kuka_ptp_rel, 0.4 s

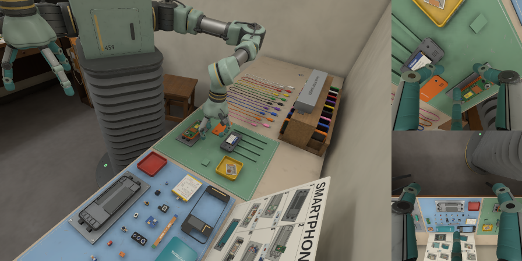R joints 107 48 -74 117 -120 141 110, 390 -229 314, 0 0 -100, 0 100 0, 142, tips 0 -82 147, 71 41 147, -71 41 147. L joints 85 46 -96 107 -125 96 -40, 478 225 58, 1 -2 -100, 29 -96 2, 60, tips 0 43 146, 31 -18 145, -31 -18 145. Torso joints 344. Base. Camera 981 -130 584, -66 38 -65, 45 89 6

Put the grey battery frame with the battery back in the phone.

L: PTP_REL {A1 -0.20, A2 0.62, A3 0.44, A4 -5.33, A5 1.01, A6 -0.38, A7 -0.87}
L: GRIP(69.7)
L: SET_thumb({thumb_x 0.0, thumb_y 2.4, thumb_z 1.0})
L: SET_index({index_x 7.2, index_y -3.8, index_z 2.2})
L: SET_middle({middle_x -7.3, middle_y -4.0, middle_z 2.2})
